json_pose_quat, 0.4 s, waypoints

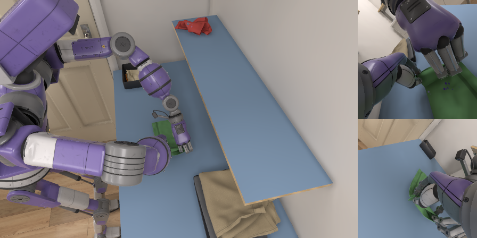R 447 -57 812, 20 5 -98, -4 100 4, 3, tips 17 43 123, 23 56 123, 4 65 125, -12 68 122. L 542 -57 814, 18 -2 -98, -5 100 -3, 1, tips 17 -44 123, 24 -55 124, 4 -65 125, -12 -68 122. Base. Camera 416 -625 1700, 13 64 -76, 97 -23 -3
{"right": {"position": [0.447, -0.057, 0.812], "rotation": [0.103, -0.018, 0.994, 0.022], "gripper": 0.003, "thumb": [0.017, 0.043, 0.123], "index": [0.023, 0.056, 0.123], "middle": [0.004, 0.065, 0.125], "ring": [-0.012, 0.068, 0.122]}, "left": {"position": [0.542, -0.057, 0.814], "rotation": [0.090, -0.027, 0.995, -0.014], "gripper": 0.001, "thumb": [0.017, -0.044, 0.123], "index": [0.024, -0.055, 0.124], "middle": [0.004, -0.065, 0.125], "ring": [-0.012, -0.068, 0.122]}, "base": [0.000, 0.000, 0.000]}

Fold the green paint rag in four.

{"right": {"position": [0.445, -0.037, 0.843], "rotation": [0.102, -0.010, 0.995, -0.003], "gripper": 0.000, "thumb": [0.021, 0.061, 0.114], "index": [0.021, 0.042, 0.116]}, "left": {"position": [0.540, -0.035, 0.845], "rotation": [0.089, -0.014, 0.995, -0.037], "gripper": 0.000, "thumb": [0.019, -0.053, 0.119], "index": [0.021, -0.043, 0.119], "middle": [0.004, -0.064, 0.125], "ring": [-0.013, -0.068, 0.122]}}
